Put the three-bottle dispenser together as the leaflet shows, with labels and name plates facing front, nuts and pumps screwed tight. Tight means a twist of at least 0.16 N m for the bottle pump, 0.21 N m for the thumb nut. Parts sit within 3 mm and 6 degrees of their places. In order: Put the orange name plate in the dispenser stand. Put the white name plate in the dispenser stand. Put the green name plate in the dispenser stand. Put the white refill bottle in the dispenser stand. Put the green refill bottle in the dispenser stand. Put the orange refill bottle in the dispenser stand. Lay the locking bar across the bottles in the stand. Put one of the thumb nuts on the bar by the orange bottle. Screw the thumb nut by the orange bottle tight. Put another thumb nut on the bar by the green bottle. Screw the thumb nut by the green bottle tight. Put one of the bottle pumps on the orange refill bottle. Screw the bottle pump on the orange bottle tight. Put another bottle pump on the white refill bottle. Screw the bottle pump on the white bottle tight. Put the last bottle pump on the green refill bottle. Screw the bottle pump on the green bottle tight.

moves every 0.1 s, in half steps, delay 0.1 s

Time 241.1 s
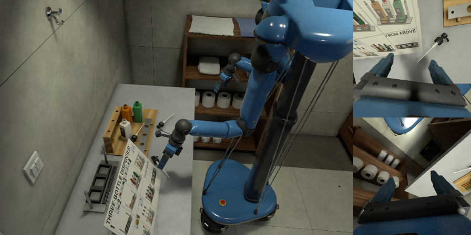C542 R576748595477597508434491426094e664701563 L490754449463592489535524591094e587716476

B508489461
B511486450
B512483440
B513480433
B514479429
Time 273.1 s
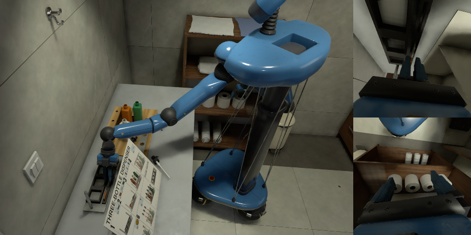C542 R622797638486597519403491476094e676753563 L421772436496587450600500493013e495724500

R498458501e500460500 L500458500e500458500
R500460500e500458500 L500458500e500458500
R500460500e500458500 L500460500e500458500
R500460500e500458500 L500460500e500458500
R500466500e499458498 L500464500e500458500
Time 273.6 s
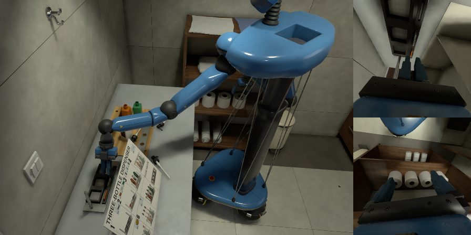C542 R622785638486597519403491476094e676741563 L421761436496587450600500492013e495713500

R500478500e501466497 L500478500e500466500
hold
R500500500
hold
hold
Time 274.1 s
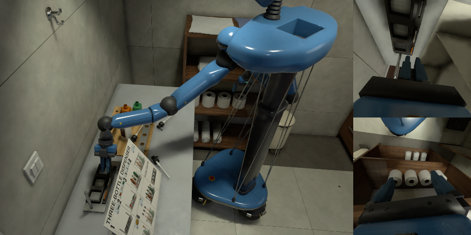C542 R622782638486597519403491476094e676735563 L421757436496587450600500492013e495706500

hold
L501488502
L501476506501502502500
L499462522503504507500
L499450542503508512503
L500452564504510518500
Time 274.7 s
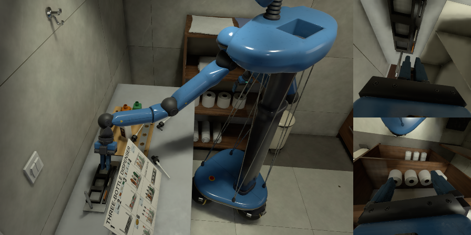C542 R622782638486597519403491476094e676735563 L421753437494587451600501491013e497709501

L501462581507512521507
L500474588508514523500
L499482590509514525500
L501488590512512526500
L498492589512512526500
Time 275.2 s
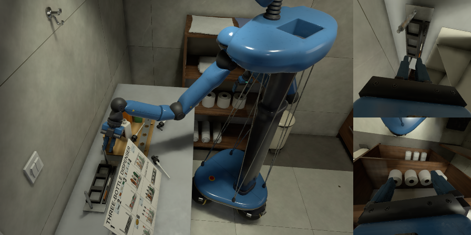C542 R622782638486597519403491476094e676735563 L420742460470586458595524480020e506724510

L498496589512514526500
L499496590513514525500
L502496591513512525500
L501498594515512524500
L502498596516510521500
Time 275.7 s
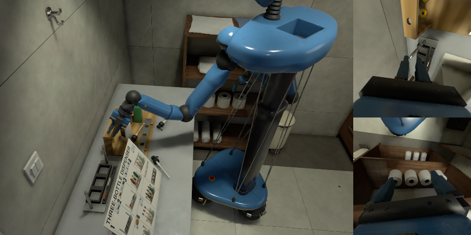C542 R622782638486597519403491476094e676735563 L420741485445579473583548473020e518735519

L503498599517510519500
L505500603517508512500
L507500602517506508500
L508500604516504502500
L508500606515502495500
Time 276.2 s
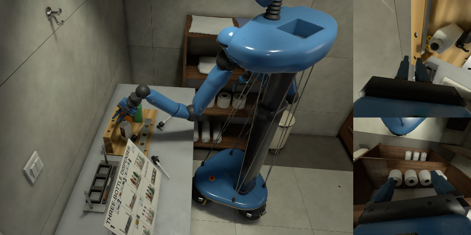C542 R622782638486597519403491476094e676735563 L422740513432573490573564476020e528741528

L509504603514500487500
L510504601511500482500
L513506597508498479500
L513512593506496475500
L514516588505496472500
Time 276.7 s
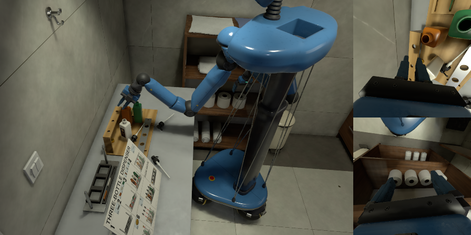C542 R622782638486597519403491476094e676735563 L424742541442581498581557484020e524740537

L514520584501496469500
L514528579499496470500
L514536575499496470500
L513548567497496469500
L513558558495496469500
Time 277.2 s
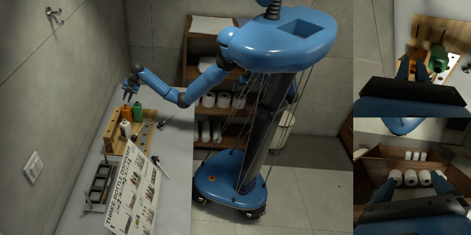C542 R622782638486597519403491476094e676735563 L428748562464593497593535488020e514733547

L513568547494496472500
L509574535494498472500
L507568521496498477500
L507556510497498484500
L504540505498498490500
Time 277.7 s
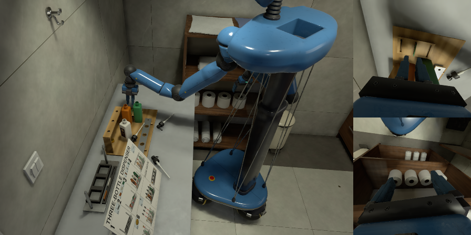C542 R622782638486597519403491476094e676735563 L431768576494599491599505490020e508726554

L501522502498500496500
L502510499
hold
hold
hold
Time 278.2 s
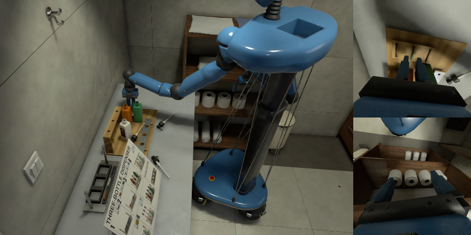C542 R622782638486597519403491476094e676735563 L431774576499599489600500491020e507725555

hold
L500506500
L500514500502500499500
L501526497
L500534496
L500534496
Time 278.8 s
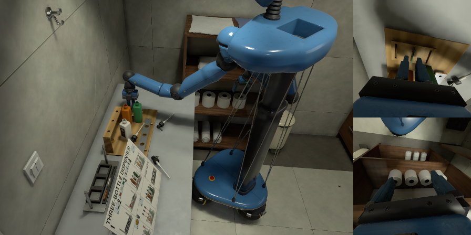C542 R622782638486597519403491476094e676735563 L431777576499599490600500491020e507725554

L501526497
L501518497
L500510500
L500504500
hold
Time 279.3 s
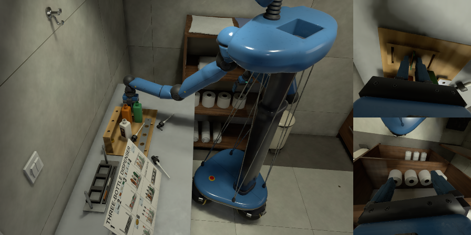C542 R622782638486597519403491476094e676735563 L431784575499599490600500491020e507726554

L500500500500498500480
hold
hold
hold
hold
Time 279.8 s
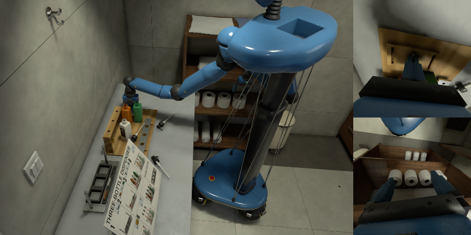C542 R622782638486597519403491476094e676735563 L431784575499599490600500492003e507725554

hold
L500488500
L500472500
L500452500502502505500
L497434499505502511500
L496420495507502516500
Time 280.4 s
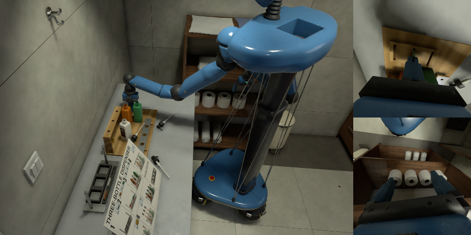C542 R622782638486597519403491476094e676735563 L431780575498600490600501491002e508726554

L493412494510502522500
L492412488510502526500
L491414480510502526500
L490418469510502526500
L488424459509502529500
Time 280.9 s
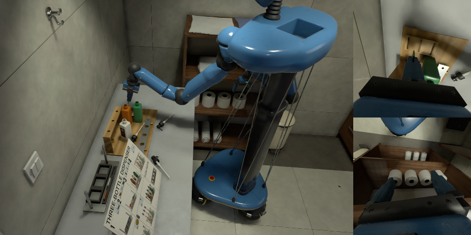C542 R622782638486597519403491476094e676735563 L429755573476597500596524490002e513731550

L488432449507502530500
L486438440504502529500
L488448429502502528500
L487456418500500529500
L486468412496498526500
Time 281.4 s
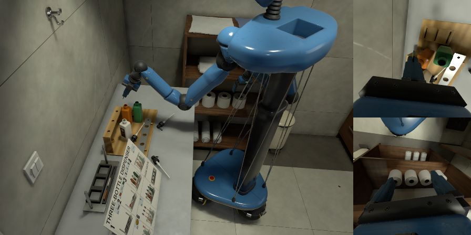C542 R622782638486597519403491476094e676735563 L426736558450586506586551490002e517735542

L486476405493498523500
L488484400489498520500
L491490397488496517500
L491498397486494508500
L490500395486494502500
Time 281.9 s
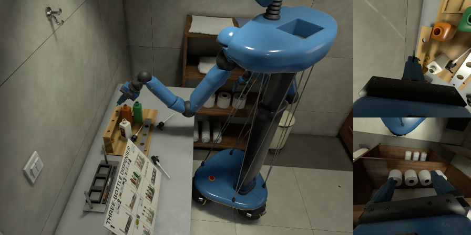C542 R622782638486597519403491476094e676735563 L423730531433574499574566487002e522739532

L492500394488494497500
L494500395487492491500
L496502399487492486500
L497504401489494481500
L497508402492494477500
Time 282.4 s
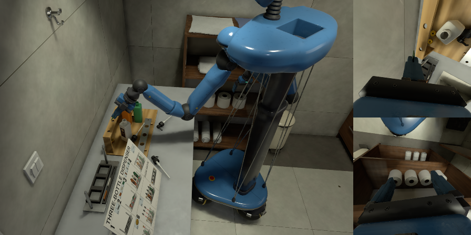C542 R622782638486597519403491476094e676735562 L421730502437577486578561484002e518736523

L499512406495494474500
L501518410498494472500
L501522414500494471500
L500532419500494471500
L500542423502496471500
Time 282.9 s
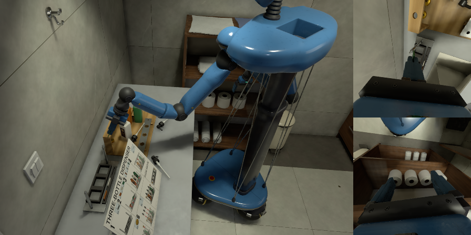C542 R622782638486597519403491476094e676735562 L421735476459589481591538486002e507725511

L503554433505496472500
L503564444507496473500
L504574456508498474500
L503580468507498477500
L505574482506498480500
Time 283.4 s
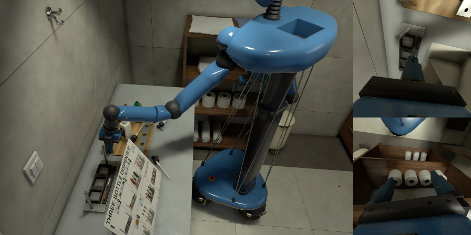C542 R622782638486597519403491476094e676735562 L421751458486598485599513491002e499713501

L504558494507498486500
L502540499503498492500
L500524500502500495500
L498510501
L500502500
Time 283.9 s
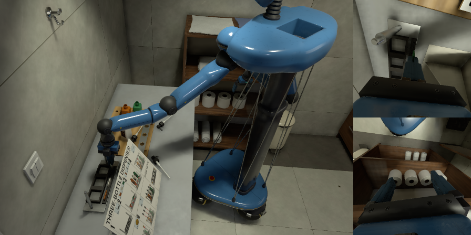C542 R622782638486597519403491476094e676735563 L422766456499599490600500493002e494703497

hold
hold
hold
R500510500e499512498 L500510500e501512502
R500526500e499528498 L500526500e500530500
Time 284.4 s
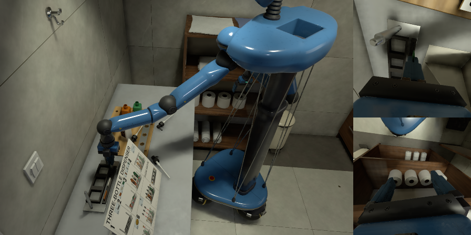C542 R622782638486597519403491476094e676735563 L422766455499599490600500492002e494703497

R500540500e499540498 L501540502e500540500
R500546500e499540498 L498546501e500540500
R500544500e500540500 L498544501e500540500
R502532499e500540500 L500532500e500542500
R502514499e500524500 L500514500e500526500
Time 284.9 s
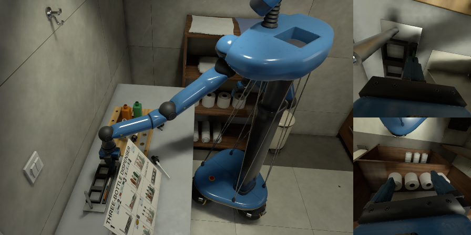C542 R622793638486597519403491476094e676744562 L422778456499599490600500492002e494712497

hold
hold
hold
hold
hold
L502502499
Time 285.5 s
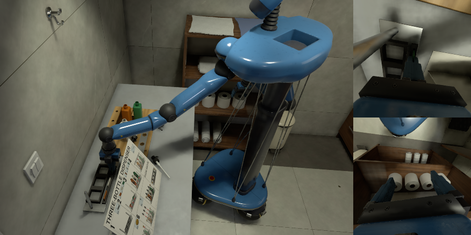C542 R622794638486597519403491476094e676748562 L422779456499599490600500492002e494715497

L503504501
L501506502
L500508500
L500508500
L500508500
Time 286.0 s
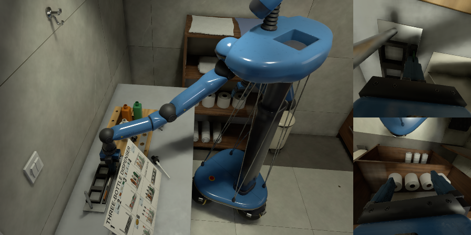C542 R622794638486597519403491476094e676748562 L422781456499599490600500492002e494716497

L500508500
L500508500
L500508500
L500508500
L500506500
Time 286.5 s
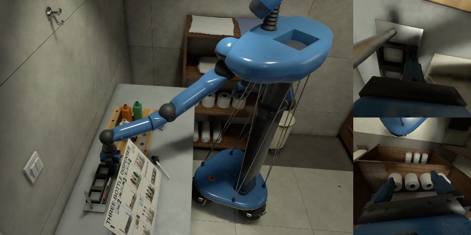C542 R622794638486597519403491476094e676748562 L422783456499599490600500492002e494715497

hold
hold
L502502499500500500511
hold
hold
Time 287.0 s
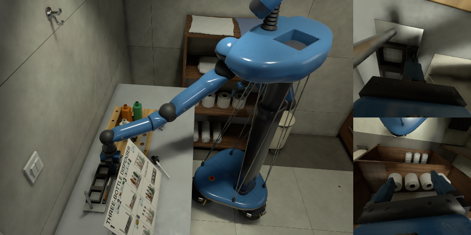C542 R622794638486597519403491476094e676748562 L422783456499599490600500492002e494715497

hold
L500500500
hold
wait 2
L500488500
L501472502
